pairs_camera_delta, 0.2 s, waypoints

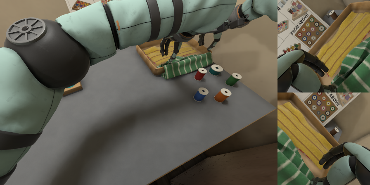R 283 -199 451, 1 61 80, -40 -73 56, 30, tips 12 18 104, 18 61 105, 3 61 105. L 113 -139 407, 0 60 80, 35 75 -57, 30, tips 12 -18 104, 17 -61 105, 4 -61 105. Base. Head 0 28. Camera 314, 0 -60 -80

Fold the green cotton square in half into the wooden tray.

R: position x=+7 y=+11 z=-1 rotation rx=+0.1 ry=-0.4 rz=+0.3 grip=+1 thumb thumb_x=+0 thumb_y=-1 thumb_z=+0 index index_x=+0 index_y=+0 index_z=+0 middle middle_x=+0 middle_y=+0 middle_z=+0 | L: position x=+3 y=+12 z=-3 rotation rx=+0.4 ry=-1.8 rz=-2.3 grip=+1 thumb thumb_x=+0 thumb_y=+1 thumb_z=+0 index index_x=+0 index_y=+0 index_z=+0 middle middle_x=+0 middle_y=+0 middle_z=+0 | base forward=+0 left=+0 turn_left=+0.0
